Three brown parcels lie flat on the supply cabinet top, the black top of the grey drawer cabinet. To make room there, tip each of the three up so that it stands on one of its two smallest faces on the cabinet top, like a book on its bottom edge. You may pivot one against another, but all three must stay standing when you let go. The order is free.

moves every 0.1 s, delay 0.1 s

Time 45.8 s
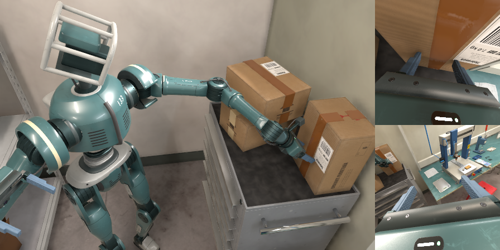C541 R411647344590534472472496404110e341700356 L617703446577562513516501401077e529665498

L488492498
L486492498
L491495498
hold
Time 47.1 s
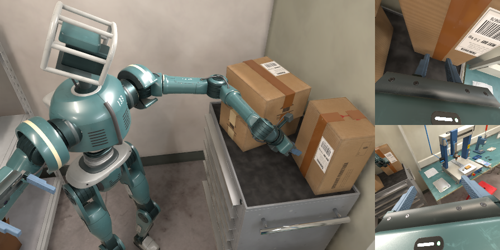C541 R411647344590534472472496404110e341700355 L600697446572565524534498406029e529663500

L458506513498482504500
L458510517498481505500e500500503
L461514521498480505500e500494506
L465517525498480505500e500491509
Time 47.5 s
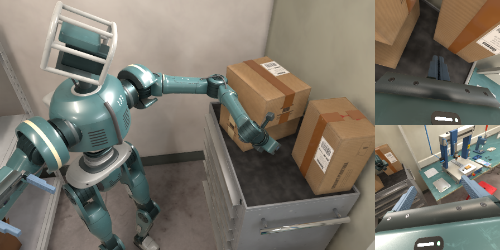C541 R411647344590534472472496404110e341700356 L583701452559570540558497419000e529663502

L471521530498481505500e499495514
L476521533498481505500e498498518
L483520532498483504500
L490516527498486504500
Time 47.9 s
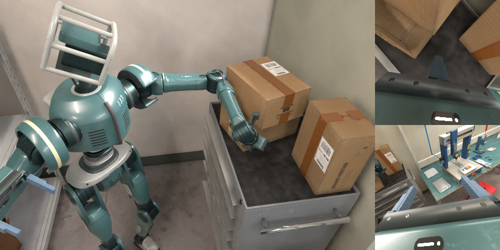C541 R411647344590534472472496404110e341700356 L572709465543574551577498437000e528662509

L494512521499490503500
L497507514499493502500
L499504507
hold
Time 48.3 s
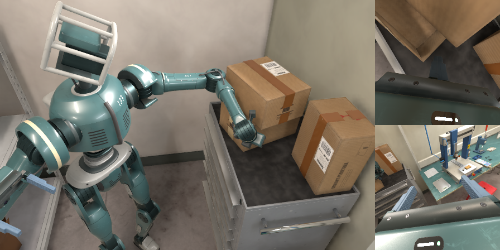C541 R411647344590534472472496404110e341700356 L570713472535577554584500446000e528663512

hold
hold
L497499506
L493498512
L490499517500501500500
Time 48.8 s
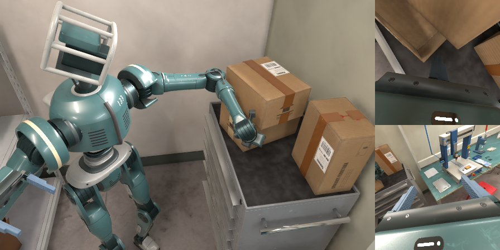C541 R411647343590534472472496404110e341700356 L570713473535577554584500446000e527663515

L488500518500502500500
L484500523501503500500
L480501531501503501500
L478501538502503501500
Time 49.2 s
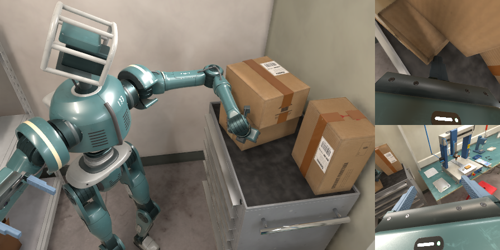C541 R411648343590535472472496404110e341700356 L564712479539577551581498441000e524663526

L478502541502502501500
L480502540502503501500
L481502542502503501500
L484502541502502500500
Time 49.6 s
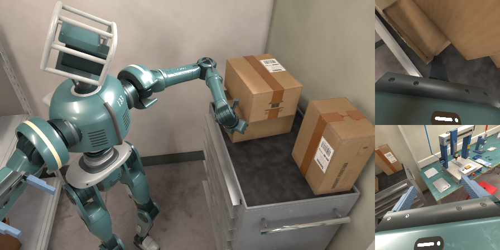C541 R411648343590535472472496404110e341700356 L556712492542577548577499436000e516662541

L486503538502502501500
L490503532502502501500
L494502525502502501500
L496501515
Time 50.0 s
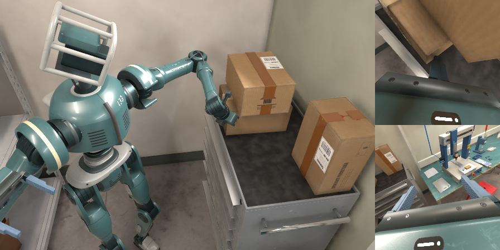C541 R411648343590534472472496404110e341700356 L550712503545577545572498431000e507660551

L498498505
L497496495
L496493489
L497495490
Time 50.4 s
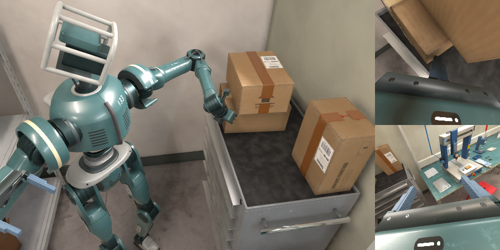C541 R411647344590534472472496404110e341700356 L549711503544577546573500431000e509660550

hold
hold
hold
L499496494499501499500
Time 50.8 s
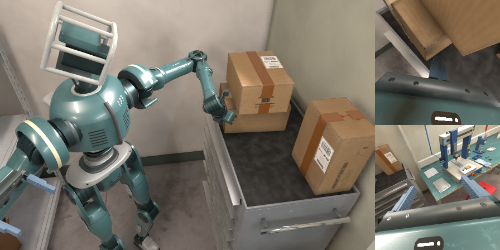C541 R411647344590534472472496404110e341700356 L548710501544577547573500431000e510660549

L497491488497502499500
L493483484495504498500
L490475482493506498540
L487464485491507497540
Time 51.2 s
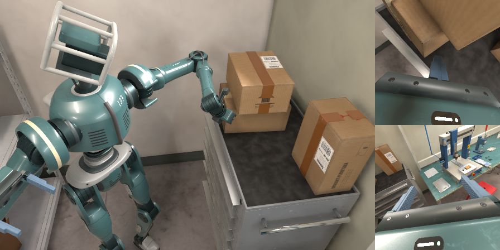C541 R411647344590534472472496404110e341700356 L546704496548578540570494428000e510659548

L486456491490508496540
L489450498489508496540
L493448505489509496540
L495448512489509496540
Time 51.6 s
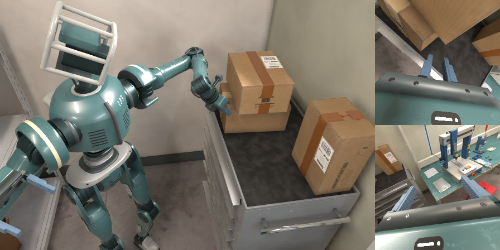C541 R411647344590534472472496404110e341700356 L541685493556580521560479423034e503657555

L493451517489509496540e471505524
L488456522489508497540e467511522
L485459526489508496536e467518520
L489461529489509496500e469518516
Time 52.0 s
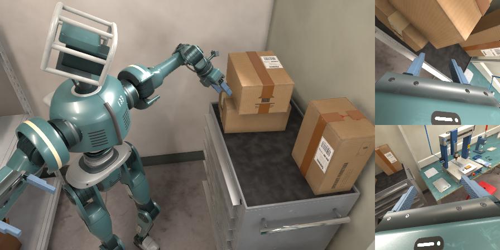C541 R411647344590534472472496404110e341700355 L537664501561579500548463421070e490661565

L495462531489509497500e470513514
L499463534489508497500e467506514
L501464536489508496500e465502513
L504467539489509496500e466500511
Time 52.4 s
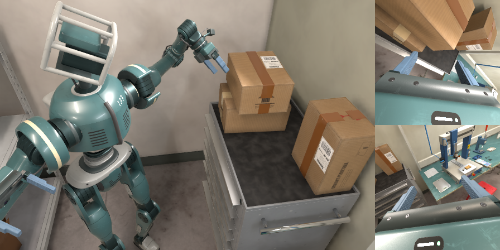C541 R411647344590534472472496404110e341700356 L534648515564574478535447423092e476665571

L506469541489509496500
L509474543489508496500
L512478544489508496500
L514483545489508496500
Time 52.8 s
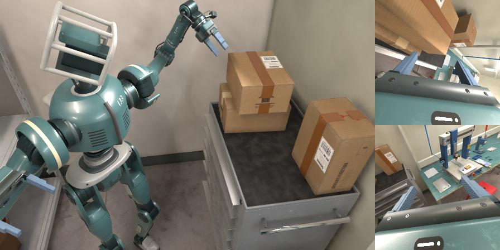C541 R411647344590534472472496404110e341700356 L537636533564564457521432430092e470666572

L516487545489508496500e501497500
L520492545489508496500e506495499
L523497545490508496500e509489499
L527504544493506498500e511484498
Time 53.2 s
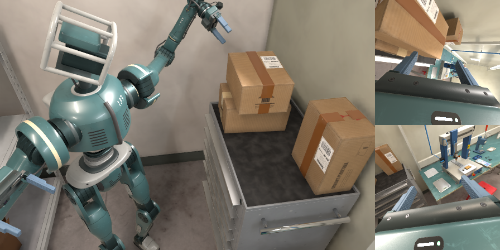C541 R411647344590534472472496404110e341700356 L544631553560552439508420440092e472664572

L529510543496502499500e517484496
L531517540
L533522536
L534527529
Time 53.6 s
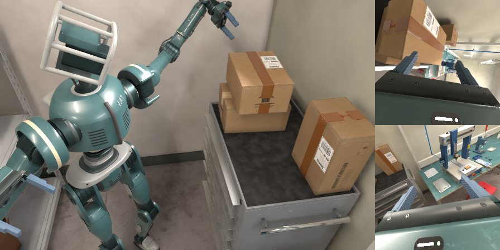C541 R411647344590534472472496404110e341700356 L556636571559547434504417445092e481657569

L533529522
L532534512
L530540502
L527537496
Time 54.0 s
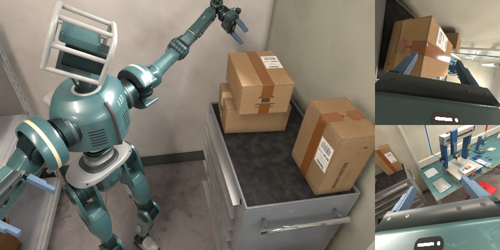C541 R411647344590534472472496404110e341700356 L570650578559547434505417445092e491654564

L523531492
L517523491
L512515492
L506508495
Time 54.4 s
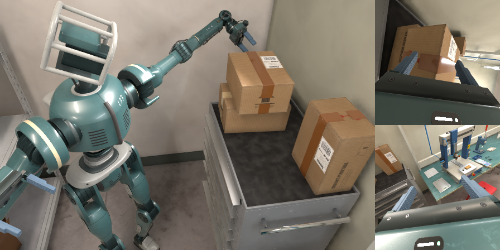C541 R411647344590534472472496404110e341700356 L578662575559547435505417444092e492657564

hold
L500500500500500500500
hold
hold
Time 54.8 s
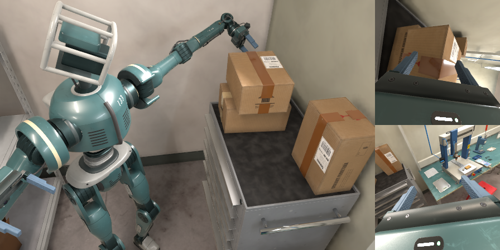C541 R411647344590534472472496404110e341700356 L580663574559547435505417444092e492657564

L498507495
L496516487
L495517484
L498509487
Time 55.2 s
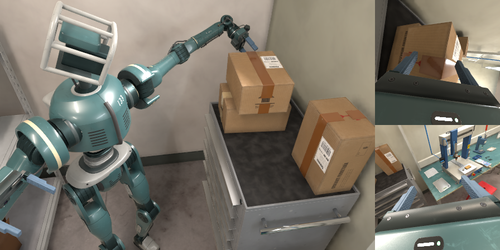C541 R411647344590534472472496404110e341700356 L579667571559548435505417444092e484661568

L500498490501501500500
L500490492504501500500
L500485492507500500500
L500481488508500500500
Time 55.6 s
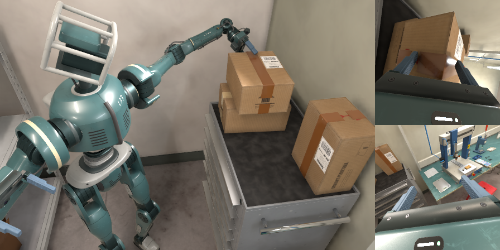C541 R411647344590534472472496404110e341700356 L578666568559550437505420441092e483660568

L501477482509501501500
L502474477510501501500
L503473472510501500500
L503474468511501500500
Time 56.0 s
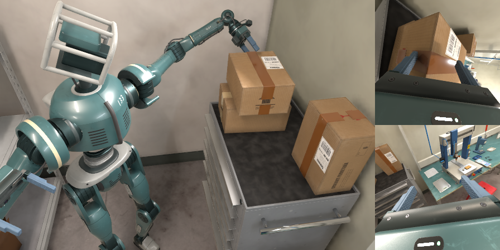C541 R411647344590534472472496404110e341700356 L578657562558561446507431428093e484657568

L503479463511502500500
L504484459510502500500
L504490458509502500500
L504496458507502501500
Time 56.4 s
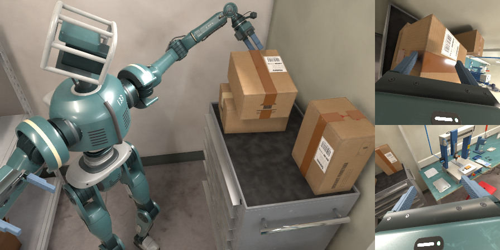C541 R411647344590534472472496404110e341700356 L579649550558570458506445417093e488654566

L504502456505502501500
L505507454505502501500
L506511452506502501500
L505513453507501502500
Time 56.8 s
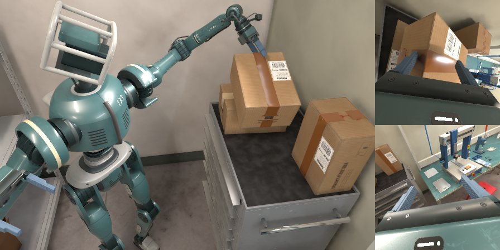C541 R411647344590534472472496404110e341700356 L581649533557575466506455411092e493654563

L504513457508501502500
L503516462509501502500
L503514468509501500500
L502514479509500501500
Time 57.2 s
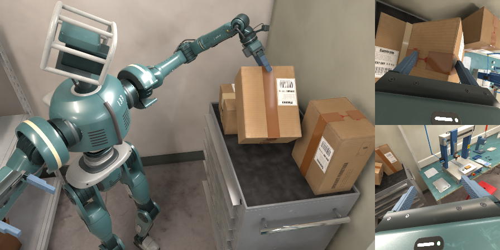C541 R411648343590535472472496404110e341700356 L583654514555580475504468405093e501655558

L502515487509499501500
L502515491508499502500
L502512497507499501500
hold
